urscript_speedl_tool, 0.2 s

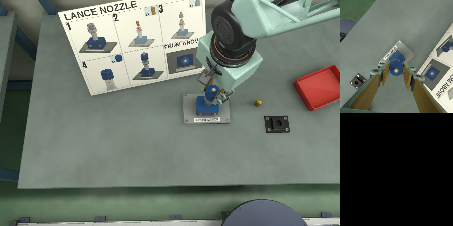R 127 732 292, 0 100 0, -61 0 80, 40. Camera 894, 0 96 30, 100 0 0

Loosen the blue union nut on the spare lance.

speedl(in_tool([0.000, 0.000, 0.000, 0.00, 0.00, -1.54]), a=5)
rq_move(212)
